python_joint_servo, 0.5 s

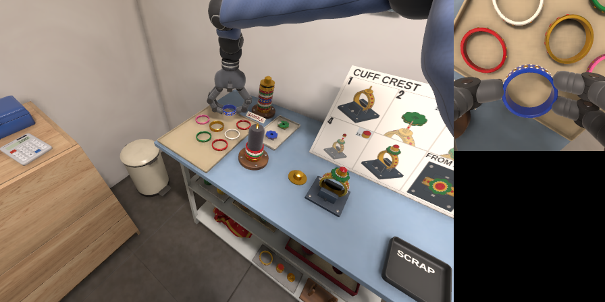R joints 111 -4 -113 75 -71 27 67, 816 211 52, 0 1 -100, -20 98 1, 49, tips 0 -37 162, 15 33 161, -15 35 162. Torso joints 514. Camera 136 23 532, 68 20 -71, 28 -96 0
arm.servo_j([1.942, -0.068, -1.978, 1.301, -1.237, 0.469, 1.175])
arm.gripper.move(0.049)
arm.move_thumb(0.000, -0.037, 0.162)
arm.move_index(0.015, 0.033, 0.161)
arm.move_middle(-0.015, 0.035, 0.162)
torso.move(0.514)

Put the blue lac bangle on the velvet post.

arm.servo_j([2.089, 0.072, -1.953, 1.596, -1.203, 0.509, 1.242])
arm.gripper.move(0.033)
arm.move_thumb(0.000, -0.024, 0.157)
arm.move_index(0.015, 0.024, 0.157)
arm.move_middle(-0.015, 0.024, 0.159)
torso.move(0.513)
